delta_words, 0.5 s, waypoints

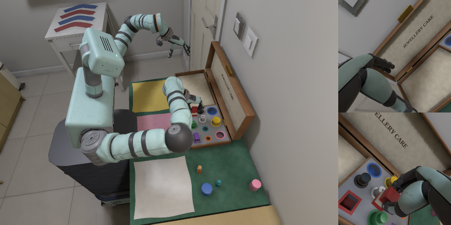R 75 761 587, 3 100 -2, 100 -3 3, 21, tips 13 23 104, 17 57 105, 4 57 105. L 10 621 839, 0 100 0, -99 0 -13, 81, tips 13 10 103, 18 -89 104, 3 -90 105. Base. Camera 883, -5 80 60, 100 7 0

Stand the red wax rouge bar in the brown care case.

R left 18 down 37 away 39 ccw 6 close 15t501512497i500492498m499496499 L right 0 tipaway 0
